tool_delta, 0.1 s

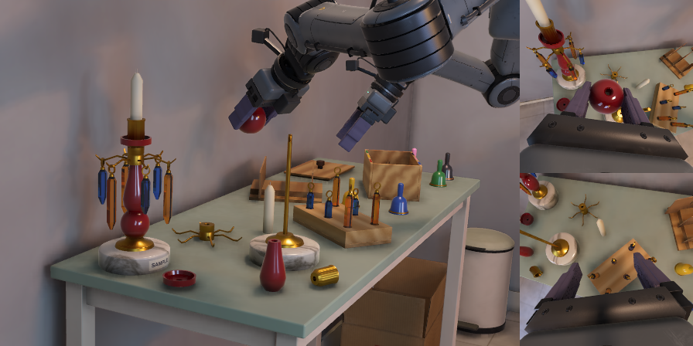R 196 305 1745, -57 82 3, 5 0 100, 94. L -8 230 1498, -49 68 55, 74 -1 67, 54. Base. Camera 518, 1 22 98, 100 -4 0

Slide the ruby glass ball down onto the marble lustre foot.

R500500500 L500510499500500500494 B500500500
